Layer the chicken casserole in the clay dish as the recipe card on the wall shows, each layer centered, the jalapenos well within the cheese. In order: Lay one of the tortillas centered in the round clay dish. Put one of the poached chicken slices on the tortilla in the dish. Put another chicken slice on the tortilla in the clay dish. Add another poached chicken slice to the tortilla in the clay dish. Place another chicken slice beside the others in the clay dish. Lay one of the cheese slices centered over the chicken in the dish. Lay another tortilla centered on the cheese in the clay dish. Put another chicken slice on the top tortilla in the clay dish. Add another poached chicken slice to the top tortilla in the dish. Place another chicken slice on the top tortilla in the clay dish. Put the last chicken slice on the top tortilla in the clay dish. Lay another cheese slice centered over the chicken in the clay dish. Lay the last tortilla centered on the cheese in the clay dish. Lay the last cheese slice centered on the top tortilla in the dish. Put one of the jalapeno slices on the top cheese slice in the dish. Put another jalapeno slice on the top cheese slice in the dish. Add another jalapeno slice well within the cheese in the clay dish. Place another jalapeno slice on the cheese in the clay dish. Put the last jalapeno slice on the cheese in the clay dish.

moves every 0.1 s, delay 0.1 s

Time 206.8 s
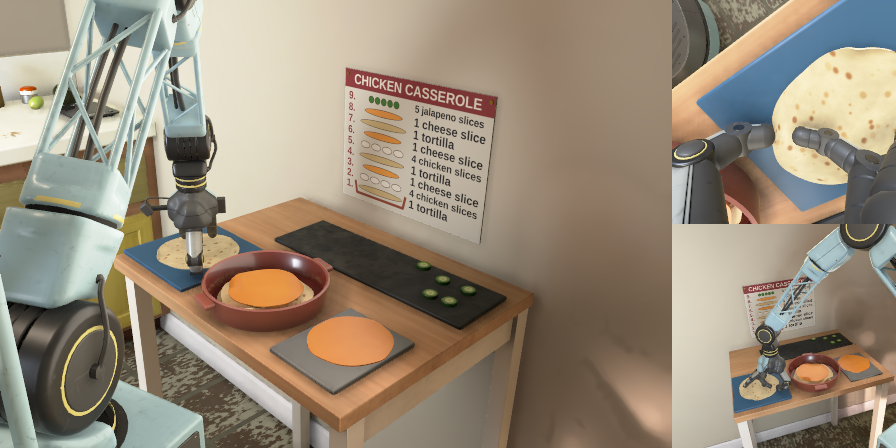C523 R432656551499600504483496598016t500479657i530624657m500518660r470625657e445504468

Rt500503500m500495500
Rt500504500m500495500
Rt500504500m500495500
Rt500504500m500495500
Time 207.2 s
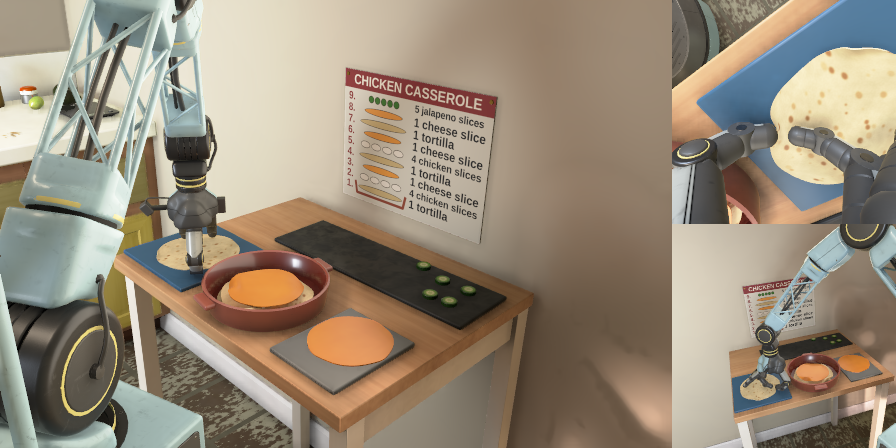C523 R432656552499600504483496598009t500482658i530624657m500514660r470625657e445504468

Rt500504500m500495500
Rt500504500m500495500
Rt500504500m500495500
Rt500504500m500500501
Rt500501499m500498499
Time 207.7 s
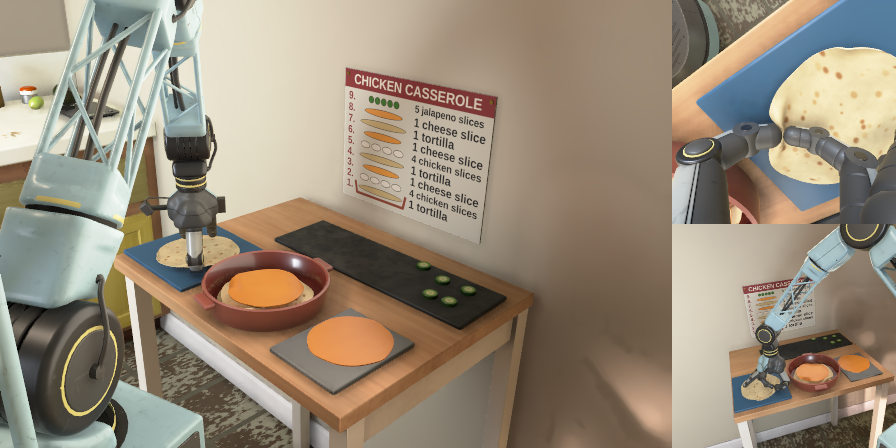C523 R432655552499600504483496598000t500486658i530624657m500509660r470625657e445504468

Rt500503498i500497503m500494497r500496503
Rt500504497i500493506m500491496r500493506
Ri500493506m500491496r500492506
Ri500492506r500492506
R500499499i500492506r500492506
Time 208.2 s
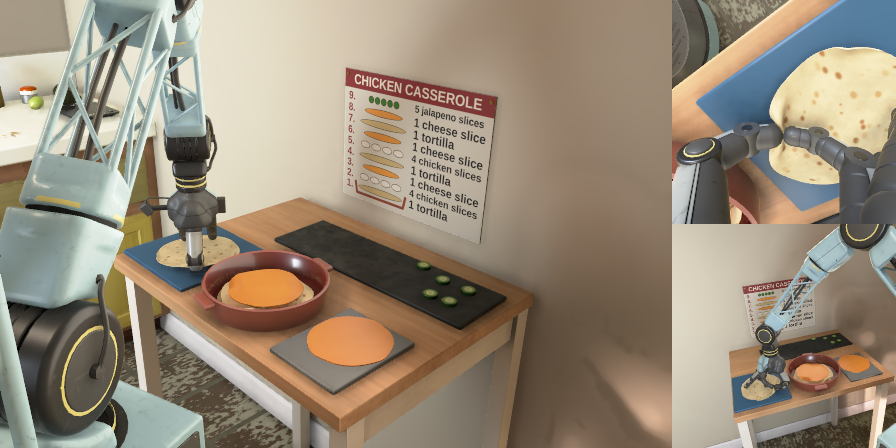C523 R432656552499600504483496598000t500486658i530620661m500509660r470620661e445504468

R500496500i500492506r500492505
R500492501i500492505r500492505
R500489504i500492505r500492505
R499486506i500492505r500492505
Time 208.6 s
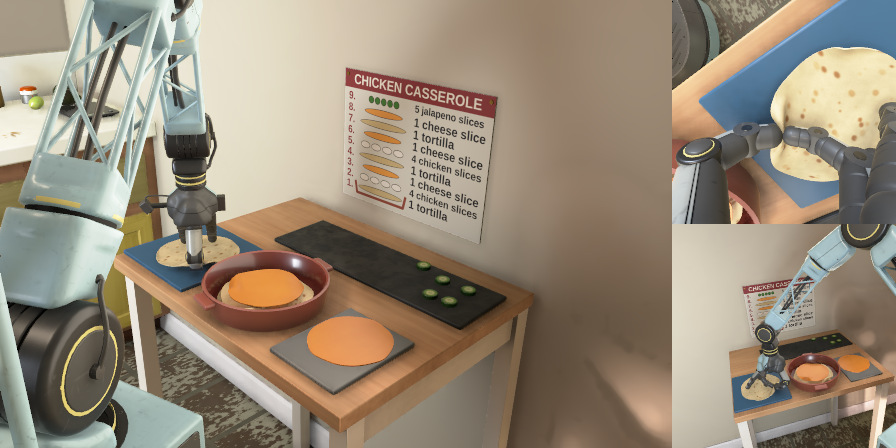C523 R432654552499600504483496598000t500486658i530610669m500509660r470609668e445503467

R499483507i500492505r500492504
R499482509r500492504
R498483510i500497501r500493504
R498490506i500499500r500495503
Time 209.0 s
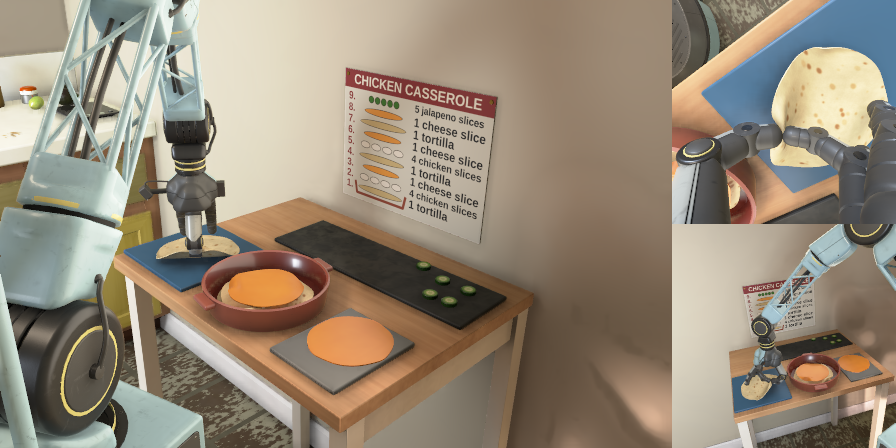C523 R431647555499600504483496598000t500486658i530601674m500508660r470600673e444501465

R499496502i500499500
Ri500497501
Ri500496502
Ri500496501
hold
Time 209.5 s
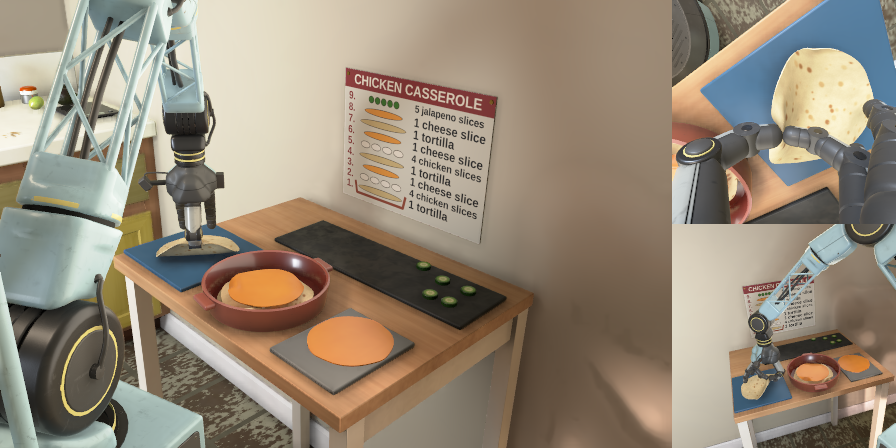C523 R431644557499600504483496598000t500486658i530597675m500508660r470595676e444501465

hold
hold
R500498501
R500493503
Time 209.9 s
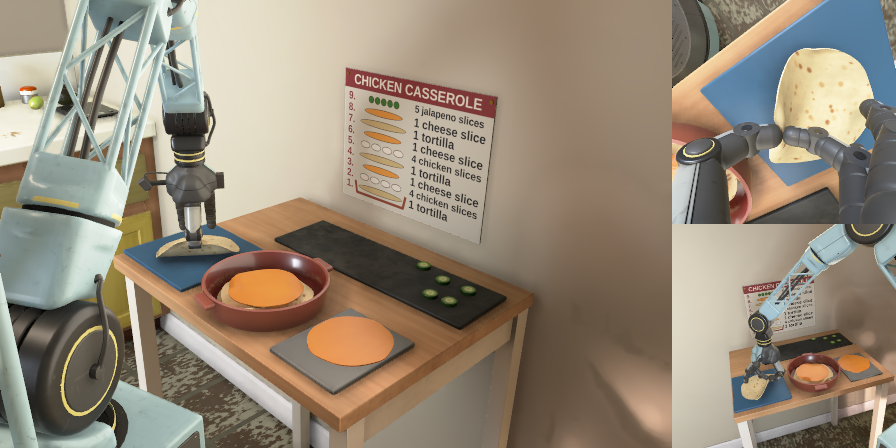C523 R431644557499600504483496598000t500486658i530594676m500508660r470595676e444501465

R499485506m500493496
R498473512500499500500
R498463516500498500500t500504498
R499458517501497500500m500494497
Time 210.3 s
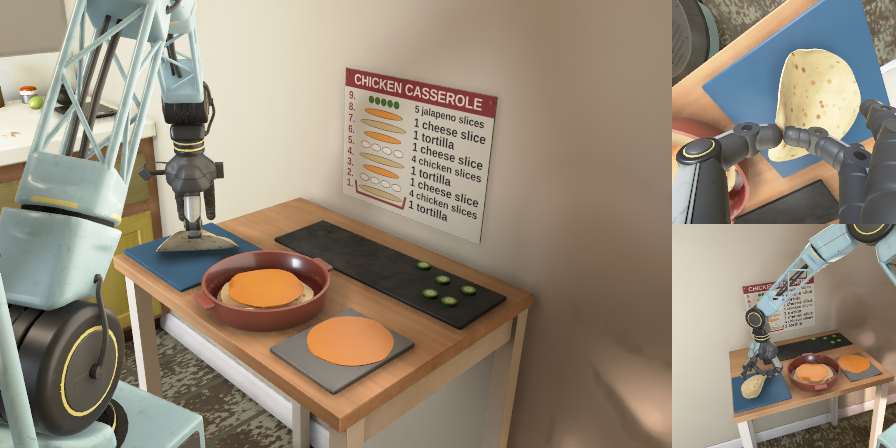C523 R430638560499600504482496598000t500486658i530594676m500509660r470595676e444500463

R500456517502496500500
R501453517502494501500
R505453514503492501500
R518457502504490501500
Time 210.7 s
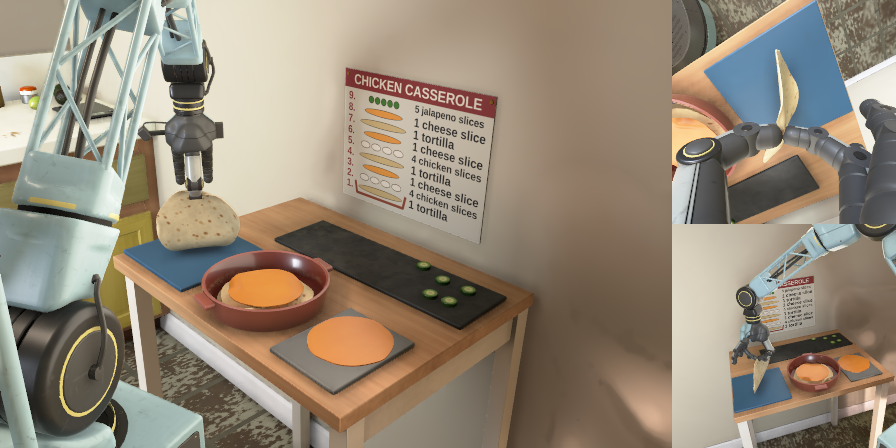C523 R430618567498600506476493597000t500486658i530594676m500509660r470595676e443497460

R531464488504488502500
R540475477504488502500
R542488471503490502500
R535501470502493501500
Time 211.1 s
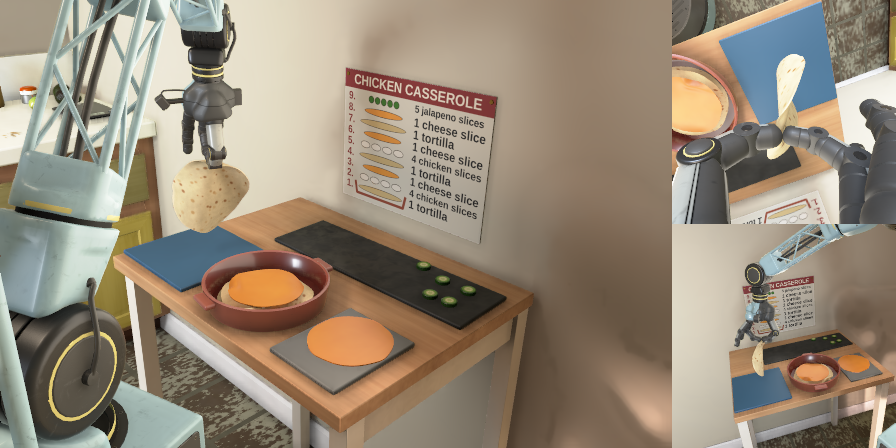C523 R442603564495599512460487591000t500486658i530594676m500509660r470595676e449491448

R528512471501496500500
R521518472500498500500
R518519472499499500500
R517519471
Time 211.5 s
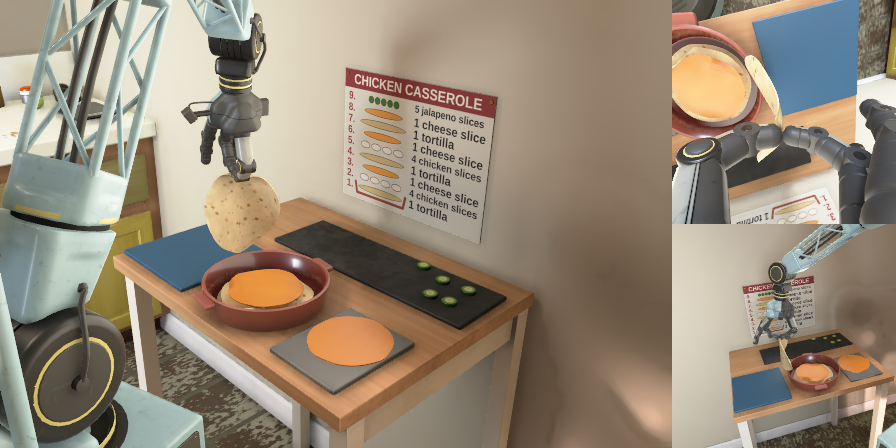C523 R455606551493599514453484587000t500486658i530594676m500509660r470595676e452486437

R516518470498500499500
R516518470
R515520472
R515521472499501499500
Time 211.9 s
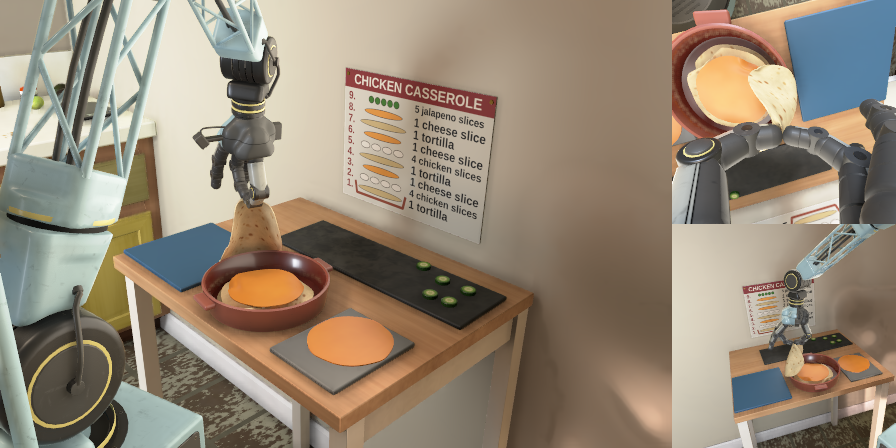C523 R462614538494599512453486587000t500486658i530594676m500509660r470595676e453484432

R514522473
R513523475499500500500
R513525476498500500500
R513528477
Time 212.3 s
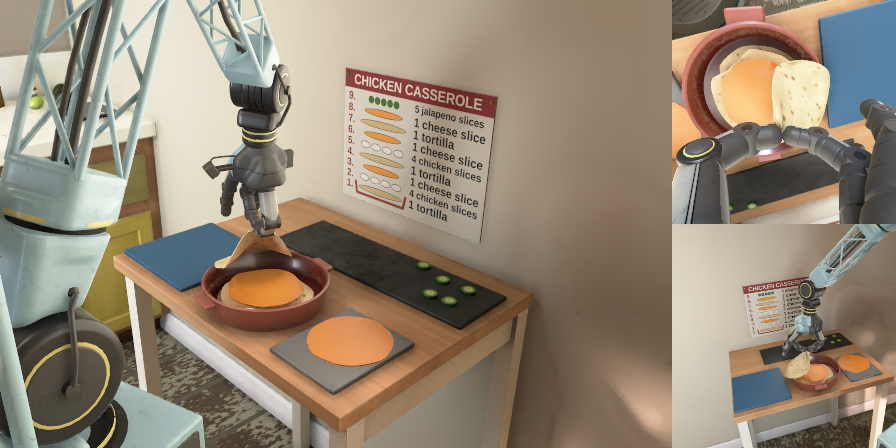C523 R468624526494599512453487588000t500486658i530594676m500509660r470595676e455484429

R511530479499500499500
R510530481497500498500
R509527483495500497500
R507521487494500496500
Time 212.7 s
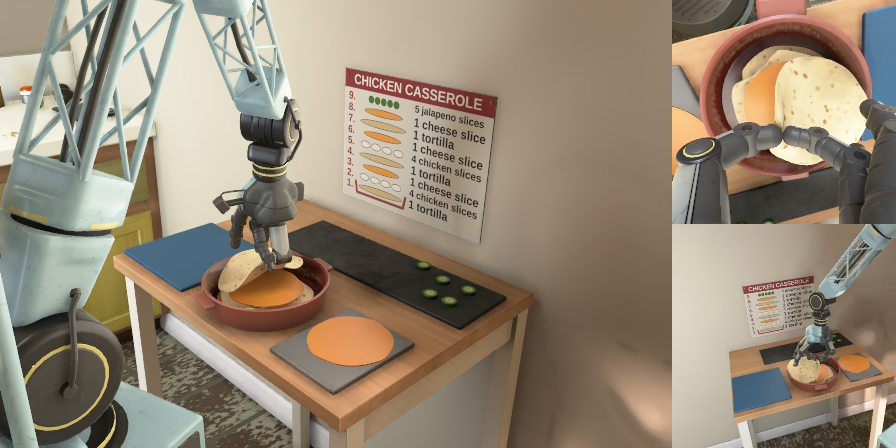C523 R473637517495600509453490588000t500486658i530594676m500509660r470595676e459486431

R505514491494500496500
R503507496495500497500
R500502499498500499500
hold
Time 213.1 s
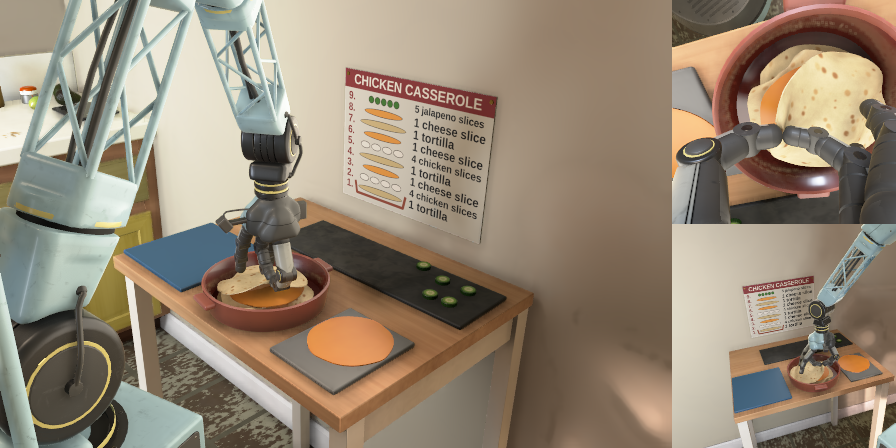C523 R476644512500600500453500588000t500486658i530594676m500509660r470595676e459488437

hold
hold
hold
hold
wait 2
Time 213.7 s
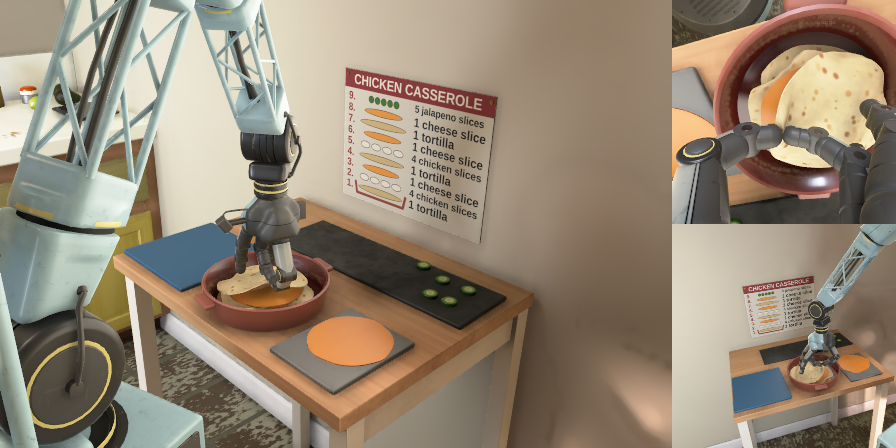C523 R476644512500600500453500588000t500486658i530594676m500509660r470595676e459488437

hold
R502500496
R504500492
R505500490
R506500490
R506500490
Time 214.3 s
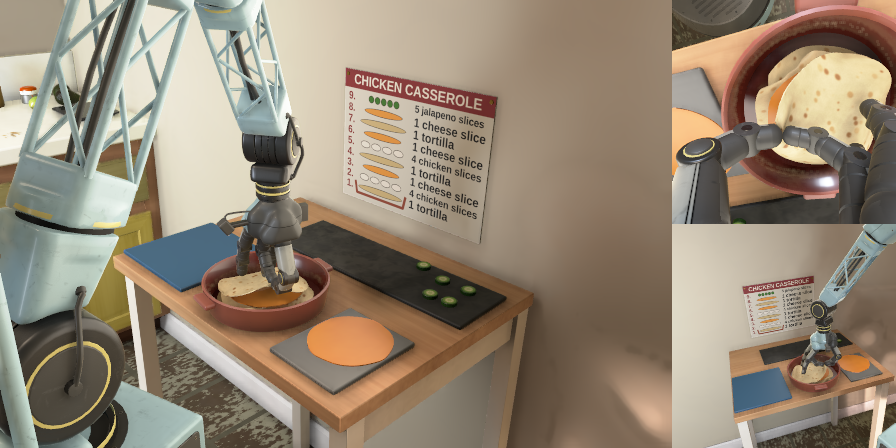C523 R477644510500600500453500588000t500486658i530594676m500509660r470595676e459487435

R504499492i500501500
R502500495t500501499i500508497m500498498r500507496
Rt500497499i500519489m500505499r500519490
Rt500494500i500522487m500509500r500522486
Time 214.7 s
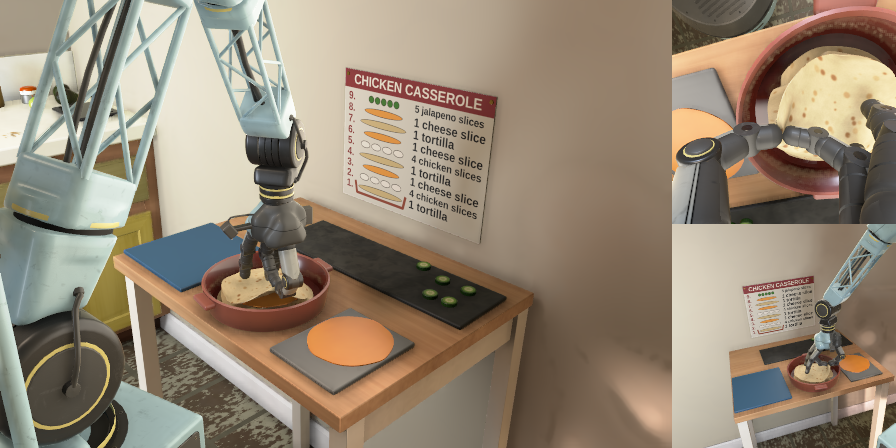C523 R479644506500600500453500588000t500486658i530597675m500509660r470596676e459487433

Rt500493500i500521485m500509500r500520486
Ri500514489r500512490
Rt500498500r500508493
Rt500499500
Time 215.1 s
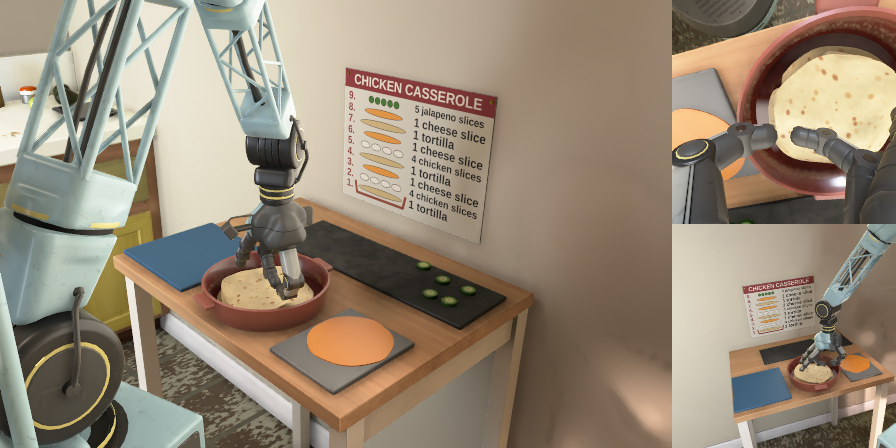C523 R479644506500600500453500588015t500480658i530621660m500518660r470621660e459487433

Ri500501499
hold
hold
R504495495500501500500t500498500m500502500
R511490489500504500500t500495500m500505500
